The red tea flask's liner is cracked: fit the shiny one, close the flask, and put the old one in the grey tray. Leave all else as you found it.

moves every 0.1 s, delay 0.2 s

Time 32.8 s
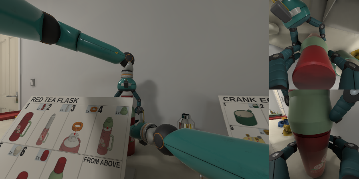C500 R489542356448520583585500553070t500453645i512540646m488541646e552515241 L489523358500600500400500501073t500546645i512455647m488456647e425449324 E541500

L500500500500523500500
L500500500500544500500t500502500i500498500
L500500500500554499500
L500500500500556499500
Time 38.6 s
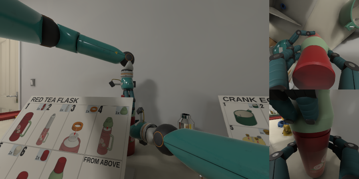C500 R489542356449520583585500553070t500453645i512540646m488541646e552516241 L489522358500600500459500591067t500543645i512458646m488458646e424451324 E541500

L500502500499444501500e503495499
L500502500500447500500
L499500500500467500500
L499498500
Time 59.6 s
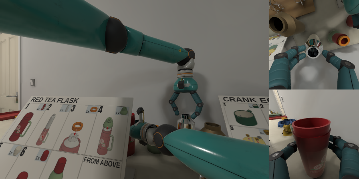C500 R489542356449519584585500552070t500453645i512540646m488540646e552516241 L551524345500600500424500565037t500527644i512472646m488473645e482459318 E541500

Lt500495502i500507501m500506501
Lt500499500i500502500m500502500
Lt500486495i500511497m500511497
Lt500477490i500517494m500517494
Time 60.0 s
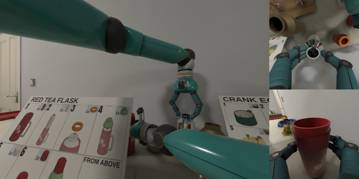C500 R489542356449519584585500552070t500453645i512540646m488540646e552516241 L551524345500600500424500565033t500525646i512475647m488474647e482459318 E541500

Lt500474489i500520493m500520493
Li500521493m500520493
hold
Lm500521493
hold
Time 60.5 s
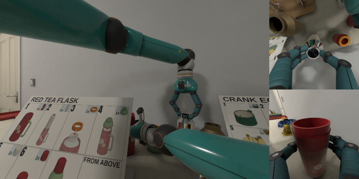C500 R489542356449519584585500553070t500453645i512540646m488540646e552516241 L551524345500600500424500565028t500522644i512477646m488476646e482459318 E541500

L500496500
L500489500
L500476501
L500461501
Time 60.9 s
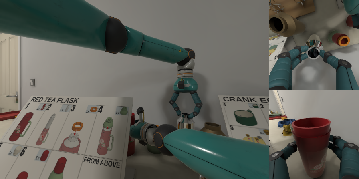C500 R489542356449519584585500553070t500453645i512540646m488540646e552516241 L551522345500600500424500565028t500522644i512477646m488476646e482458317 E541500

L500450500
L500446500
L498446501
L494446502
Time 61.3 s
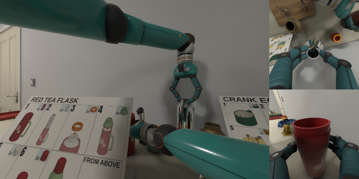C500 R489542356449519584585500552070t500453645i512540646m488540646e552516241 L551502345500600500424500565028t500522644i512477646m488477646e484450314 E541500

L486449504
L476453505
L465461508
L456471510
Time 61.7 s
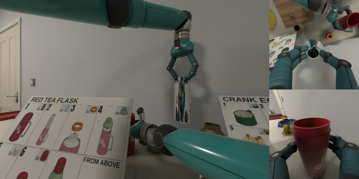C500 R489542356449519584585500553070t500453645i512540646m488540646e552516241 L545481346500600500424501565028t500522644i512477646m488477646e483442310 E541500

L450483511e449482514
L447492512
L447497512500500500500
L447499512
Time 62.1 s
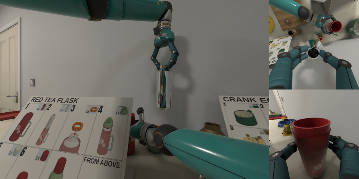C500 R489542356449519584585500552070t500453645i512540646m488540646e552516241 L525472350500600500424500565028t500522644i512477646m488477646e462434316 E541500

Rt500532495i500475494m500475495 L447499511
L446499512
L451501511
L462504509
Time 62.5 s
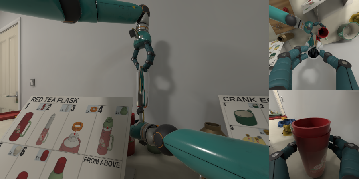C500 R489542356449519584585500553070t500453645i512540646m488540646e552516241 L501472355501600500424500565028t500522644i512477646m488477646e439434319 E541500

L476508505500500501500
L487512503
L495511501
hold
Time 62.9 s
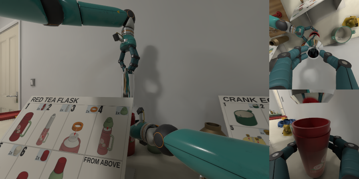C500 R489542356449519583585500553070t500453645i512540646m488540646e552516241 L489475358500600500424500565028t500522644i512477646m488477646e429437319 E541500

L500501500
hold
hold
L501504501
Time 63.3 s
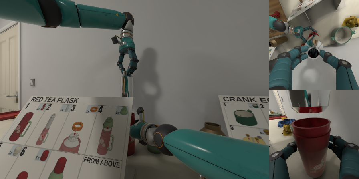C500 R489542356449520584585500553070t500453645i512540646m488540646e552516241 L489477358500600500424500565028t500522644i512477646m488477646e428437319 E541500

L502509502
L502514502
L501517501
L500521500
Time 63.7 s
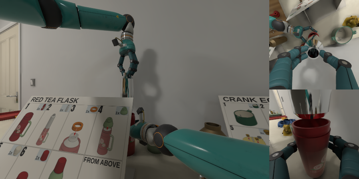C500 R489542356449520584585500552070t500453645i512540646m488540646e552516241 L490480358500600500424500565028t500522644i512477646m488477646e428439320 E541500

L499525500
L499531500e493507502
L499538500e493508502
L499540499
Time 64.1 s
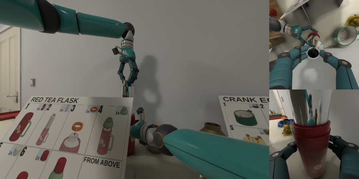C500 R489542356449520584585500552070t500453645i512540646m488540646e552516241 L489489358500600500424500565028t500522644i512477646m488477646e426441321 E541500

L499541500
L500541500499500499500
L500539500
L500532500
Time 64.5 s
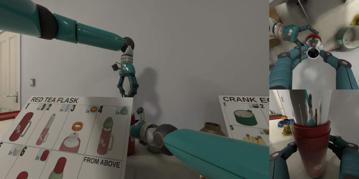C500 R489542356449520584585500552070t500453645i512540646m488540646e552516241 L489509358500600500424500565028t500522644i512477646m488477646e424447323 E541500

L500524500
L500515500
L500509500
L500504500
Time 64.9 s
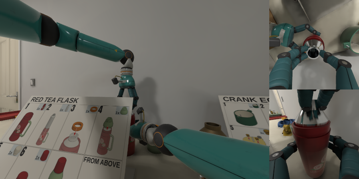C500 R489542356449519584585500552070t500453645i512540646m488540646e552516241 L489521358500600499424501565028t500522644i512477646m488477646e424450324 E541500

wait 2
Lt500488496i500511497m500511497
L500500500t500500501i500501500m500501500
Lt500501500i500499500m500499500
Lt500502500i500497500m500497500
Lt500502499i500496500m500496500
hold
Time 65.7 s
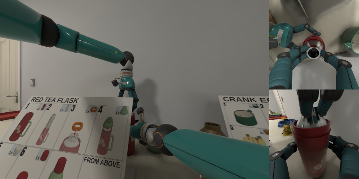C500 R489542356449519584585500552070t500453645i512540646m488540646e552516241 L489521358500600500424501565032t500525645i512476646m488475646e424451324 E541500

Lt500502500
L500498501t500504500i500496500m500497500
L500491501t500507500i500494500m500495500
L501484500t500505501i500496500m500496500
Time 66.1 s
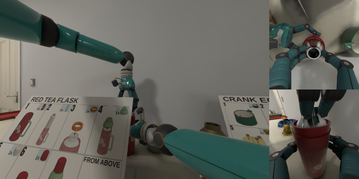C500 R489542356449519584585500552070t500453645i512540646m488540646e552516241 L489521358500600500424501565038t500527645i512472646m488472646e424451324 E541500

L503478501t500507501i500494500m500494500
L507478502e508490498
L517488502
L527502504t500502500
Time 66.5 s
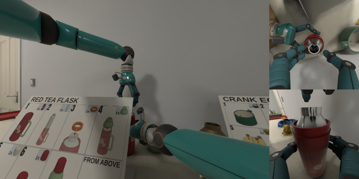C500 R489542356449520584585500552070t500453645i512540646m488540646e552516241 L491513358501600500424501565051t500535645i512466646m488466646e425448323 E541500

L538513506
L546517507
L549522506
L547525506
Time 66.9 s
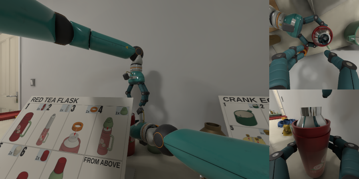C500 R489542356449520584585500552070t500453645i512540646m488540646e552516241 L506516361500600499424501565054t500537645i512465646m488465646e440450326 E541500

L537531505
L526536504
L513531503
L505522501
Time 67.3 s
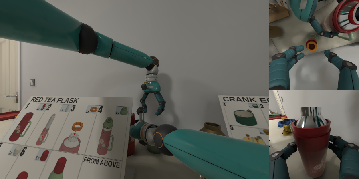C500 R489542356449520584585500552070t500453645i512540646m488540646e552516241 L521527362500600499424500565054t500537645i512465646m488465646e455456327 E541500

L501511501
hold
hold
hold
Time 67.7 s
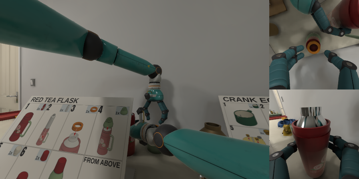C500 R489542356449520584585500552070t500453645i512540646m488540646e552516241 L523535363500600500424500565054t500537645i512465646m488465646e460462327 E541500

hold
L500505500
L500510501
L499516501
L499518501t500496500i500504500m500504500
L500516500i500502500m500502500
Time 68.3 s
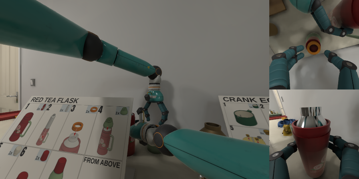C500 R489542356449520584585500552070t500453645i512540646m488540646e552516241 L523538363500600500424500565054t500537645i512465646m488465646e460464327 E541500

L500510500t500497500i500503500m500502500
L500505501t500496499i500503500m500503500
Lt500491498i500507499m500507499
Lt500498500i500501500m500501500
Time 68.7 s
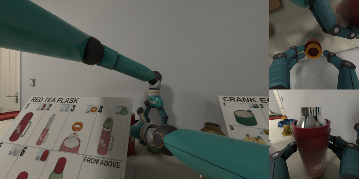C500 R489542356449520584585500552070t500453645i512540646m488540646e552516241 L523544363500600500424500565049t500534645i512467646m488467646e460466328 E541500

Lt500495500i500504500m500503500
Lt500496500i500504500m500503500
Lt500494499i500506499m500505500
Lt500493499i500507499m500506500
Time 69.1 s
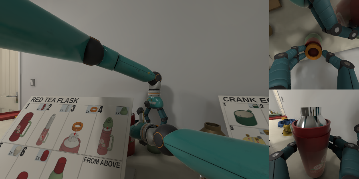C500 R489542356449520584585500552070t500453645i512540646m488540646e552516241 L523544363500600500424500566041t500529645i512470646m488470646e460466328 E541500

Lt500492498i500508498m500507499
Lt500491498i500509499m500507499
Lt500490497i500509498m500508498
L500499500t500489497i500510498m500509498
L500494500t500488497i500511498m500510498
L500485500
L498471500
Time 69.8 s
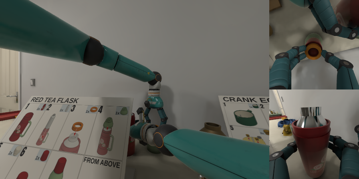C500 R489542356449520584585500552070t500453645i512540646m488540646e552516241 L523544363500600500424500565038t500527645i512472646m488472646e460466328 E541500

L495459500500500501500
L488453499
L480454497
L469461496500500500500e466474497
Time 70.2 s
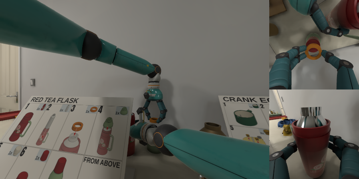C500 R489542356449520584585500552070t500453645i512540646m488540646e552516241 L522529363500600500424500565037t500527645i512472647m488473646e456457327 E541500

L460470495
L453481494
L451488493
L456496494
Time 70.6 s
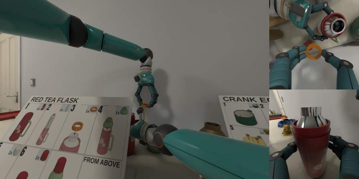C500 R489542356449519584585500552070t500453645i512540646m488540646e552516241 L507514361500600501424500565037t500527645i512472647m488473646e439448325 E541500

L466502495
L480507497
L490510499
L497507500
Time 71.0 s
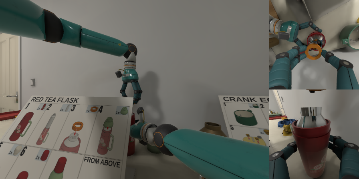C500 R489542356449519584585500552070t500453645i512540646m488540646e552516241 L490513358500600500424500565037t500527645i512473647m488473646e424448323 E541500

hold
hold
L500501501
hold
hold
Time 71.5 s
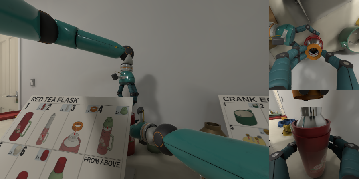C500 R489542356449520584585500552070t500453645i512540646m488540646e552517241 L489515358500600500424500565037t500527645i512473647m488473646e423448323 E541500

hold
L501504500
L501508501
L500510501
L500509501
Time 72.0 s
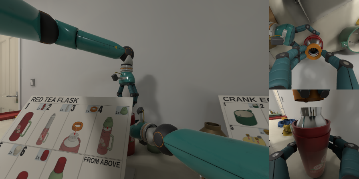C500 R489542356449519584585500552070t500453645i512540646m488540646e552517241 L489517358500600500424500565037t500527645i512473647m488473646e424449324 E541500

L500508500
L500507500
L500504500
hold
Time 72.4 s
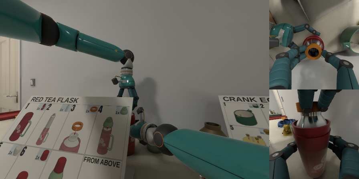C500 R489542356449520584585500552070t500453645i512540646m488540646e552517241 L489520358500600500424500565037t500527645i512472647m488473646e424450324 E541500

hold
Lt500493498i500505499m500505499
L500500501t500499500i500500501m500501500
Lt500502500i500498500m500498500
Lt500503500i500497500m500497500
L500500500t500503500m500497500
Li500498500
Lm500499500
L500499501t500504500i500496500m500497500
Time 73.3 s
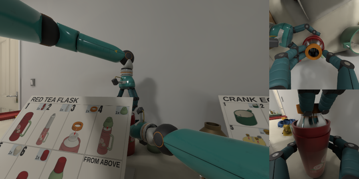C500 R489542356449519584585500552070t500453645i512540646m488540646e552517241 L489520358500600500424500565044t500531645i512469647m488469647e424450324 E541500

L500493501t500506500i500495500m500495500
L501485500
L503478500500499500500
L506477501500497500500t500504500i500496500m500496500
L515486502500494500500t500511500i500489500m500489500e515492500
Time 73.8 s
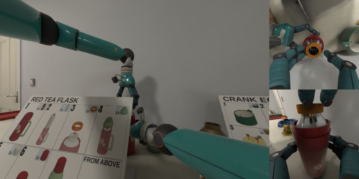C500 R489542356449520584585500552070t500453645i512540646m488540646e552517241 L489517358500600500424500565053t500536645i512465647m488466646e424449324 E541500

L524497503500490500500t500514500i500486500m500486500
L532505505500486500500
L538511505500483500500
L541516505500482500500
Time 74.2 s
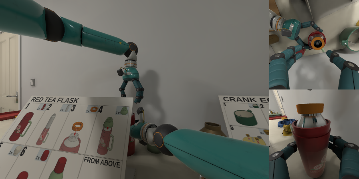C500 R489542356449519584585500552070t500453645i512540646m488540646e552516241 L497511359500600500417500556075t500547645i512454647m488454647e433447324 E541500

L542520505500482500500
L539529505500483500500
L533536505500486500500
L523542504500490500500
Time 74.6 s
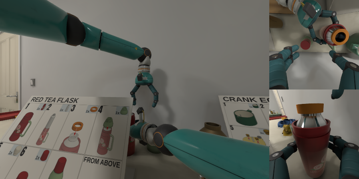C500 R489542356449519584585500552070t500453645i512540646m488540646e552516241 L515518361500600500405500532083t500551645i512450647m488451647e452452326 E541500

L514541502501494500500
L506532501501497499500
L502521501
L501511500
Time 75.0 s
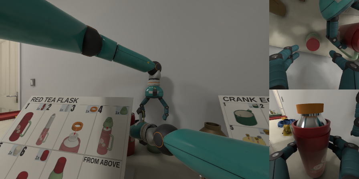C500 R489542356449519584585500552070t500453645i512540646m488540646e552516241 L523533363499600500402499520083t500551645i512450647m488451647e460459327 E541500

L500504500500500500500
hold
hold
hold
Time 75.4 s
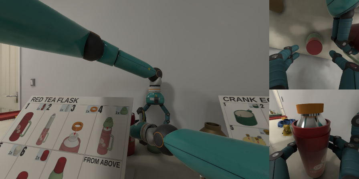C500 R489542356449519584585500552070t500453645i512540646m488540646e552516241 L524539363500600500402500519083t500551645i512450647m488451647e461462327 E541500

L500507501
L499517501
L499531500
L499541500
L500544500
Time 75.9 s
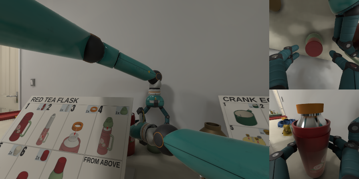C500 R489542356449520584585500552070t500453645i512540646m488540646e552516241 L523546363500600500402500519083t500551645i512450647m488451646e461466328 E541500

L500540500t500496500i500503500m500503500
L500528500t500493500
L500517500t500497500m500503500
L500508500t500495500i500503500m500503500
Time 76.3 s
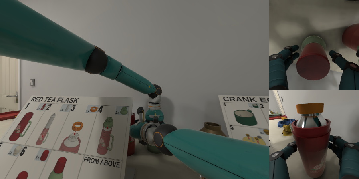C500 R489542356449519584585500552070t500453645i512540646m488540646e552516241 L523562363500600500402500519080t500549645i512451647m488451646e464474328 E541500

Lt500490500i500507500m500508500
Lt500501500i500502500m500502500
Lt500496500i500506500m500506500
Lt500486499i500513499m500513499
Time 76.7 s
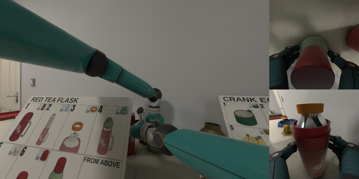C500 R489542356449519584585500552070t500453645i512540646m488540646e552516241 L523564363500600500402500519072t500545645i512455647m488455647e464476328 E541500

Lt500474496i500520498m500521498
Lt500473495i500521497m500521497
Lt500469493i500525496m500525496
hold
Lm500525496
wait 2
L500494501
L500484501
L501468501
L500456500e495472499
